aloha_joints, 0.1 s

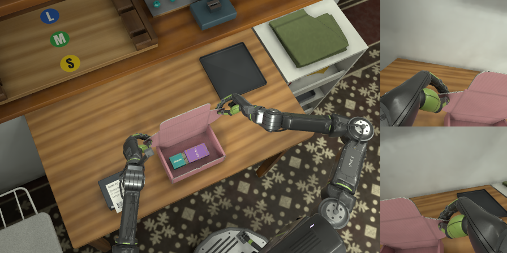R joints 86 71 -88 115 -133 46 -67, 563 -260 187, 41 60 -69, 82 -57 0, 0, tips 15 41 124, 23 53 125, 7 55 125, -10 42 56, -22 42 51. L joints 76 31 -70 80 69 -44 68, 646 25 185, 4 -72 -69, -100 -6 1, 0, tips 15 -39 124, 23 -51 124, 9 -53 125, -10 -43 56, -22 -42 51. Torso joints 387. Base. Camera 241 292 1526, 24 -29 -93, -66 -75 6
[1.327, 0.538, -1.217, 1.402, 1.204, -0.775, 1.196, 0.00, 0.015, -0.039, 0.124, 0.023, -0.051, 0.124, 0.009, -0.053, 0.125, -0.010, -0.043, 0.056, -0.022, -0.042, 0.051, 1.500, 1.236, -1.528, 2.003, -2.328, 0.805, -1.173, 0.00, 0.015, 0.041, 0.124, 0.023, 0.053, 0.125, 0.007, 0.055, 0.125, -0.010, 0.042, 0.056, -0.022, 0.042, 0.051, 0.387, 0.000, 0.000, 0.000]

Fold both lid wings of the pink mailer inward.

[1.321, 0.561, -1.246, 1.530, 0.951, -0.825, 1.534, 0.00, 0.018, -0.060, 0.115, 0.022, -0.045, 0.122, 0.005, -0.040, 0.118, -0.010, -0.043, 0.056, -0.022, -0.042, 0.051, 1.475, 1.209, -1.508, 2.087, -2.481, 0.983, -0.946, 0.00, 0.018, 0.061, 0.115, 0.022, 0.045, 0.121, 0.006, 0.044, 0.119, -0.011, 0.042, 0.057, -0.021, 0.041, 0.051, 0.388, 0.000, 0.000, 0.000]
